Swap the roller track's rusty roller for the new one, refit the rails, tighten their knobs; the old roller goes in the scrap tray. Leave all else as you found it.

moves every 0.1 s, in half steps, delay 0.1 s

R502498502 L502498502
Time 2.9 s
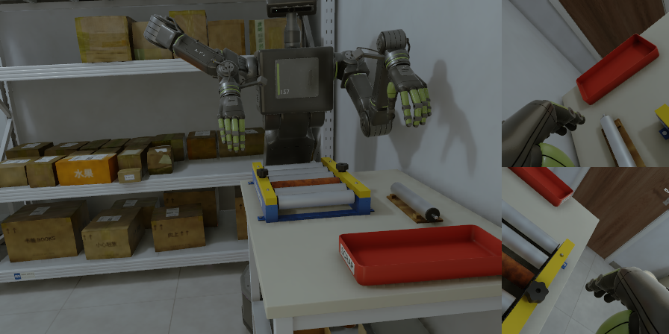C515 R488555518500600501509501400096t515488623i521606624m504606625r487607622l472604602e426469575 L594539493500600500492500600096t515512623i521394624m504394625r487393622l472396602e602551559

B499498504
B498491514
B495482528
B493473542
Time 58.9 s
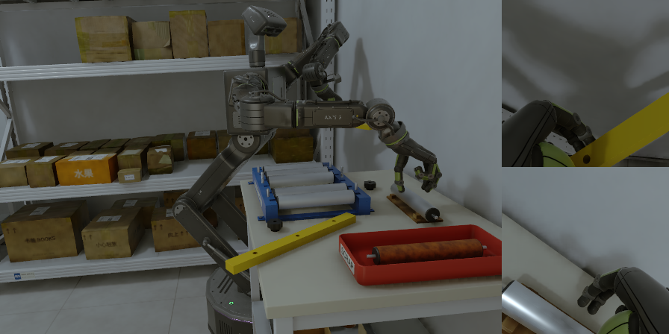C515 R601582477500600500600500507045t516516624i524577625m506576625r490540566l479539559e502530488 L580558625500600500422500437023t515472624i524434626m507434625r490457556l478458551e590473667

R497532502t499504500i500495500m500496500 Lt503480494
R497524504498498501500t499504500i500495500m500496500
R497514504t500504500i500495500m500496500
R499504503500500500500t500504500i500495500m500496500
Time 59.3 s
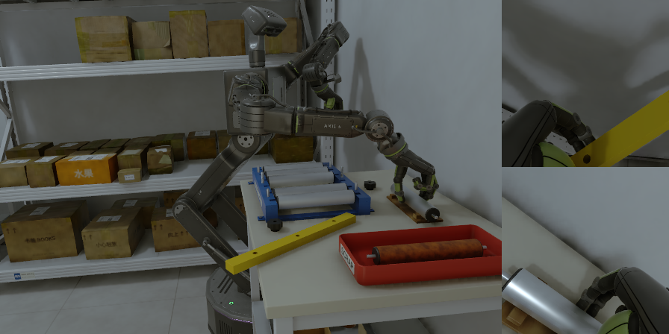C515 R600588478500600500600500507035t515521624i524571625m506571625r490540566l479539559e502531488 L580558624500600500422500437023t516472624i524434626m507434625r490457556l478458551e590473667

Rt500504500i501500500m500496500
R498498501t500505499i500497499m500498499
Rt502518495i499491497m500492497r500500498l500500498
Rt503530490i498484496m500486495r500500497
Rt503533488i498482495m499484494l501500497
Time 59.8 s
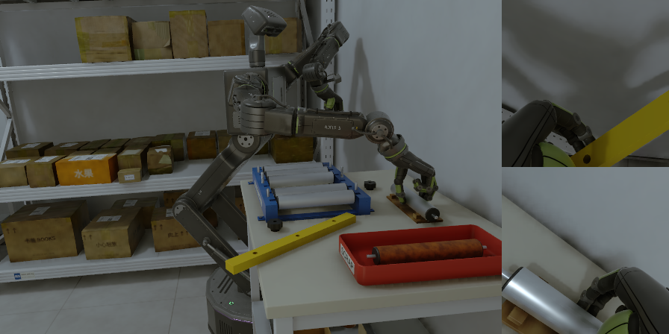C515 R600588477500600500600500507030t515524624i524569625m507569625r490540564l479539558e503532488 L580558625500600500422500437023t516472624i524434626m507434625r490457556l478458551e590473667

R499490503t503533488i497481495m499483494r500500497
R499482503r500500497l501501498
R499458503l500500498
R499434503t504534487r500500497l500500498
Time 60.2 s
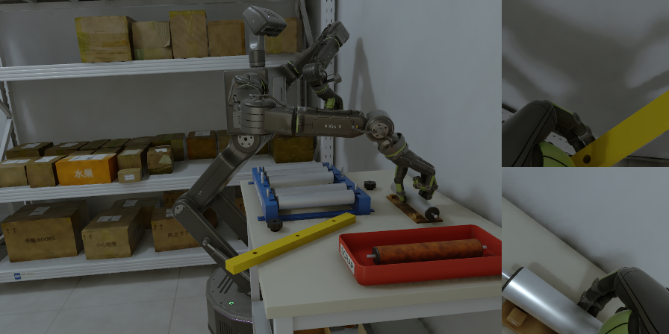C515 R600585477500600500600500507030t515524624i523568625m506568625r490540561l479540555e502531488 L580558624500600500422500437023t516472624i524434626m507434625r490457556l478458551e590473667

R499418503
R499412503r500501497l500501498e499472498
R499420503e502472499
R499434503 Li498512496m499508497
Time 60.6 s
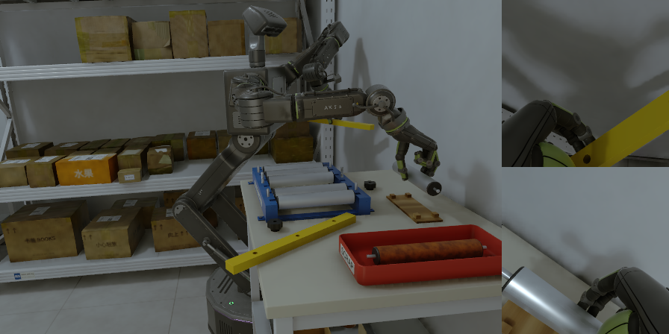C515 R600568477500600500600500507029t515524624i523569625m506569625r491541558l479540553e502525488 L580558625500600500422500437023t516472624i524434626m507434625r490457556l478458551e590473667

R499460503r499501499l500501498
hold
hold
Rt503534487r500501499
